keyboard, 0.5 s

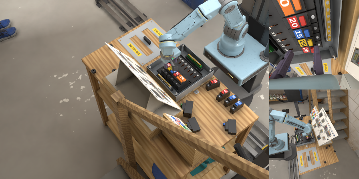R 80 1505 1107, -1 100 -2, -81 -2 -58, 54. Base. Camera 1613, -5 84 54, 100 6 0

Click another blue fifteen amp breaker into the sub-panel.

> d105 r12 s69 e3
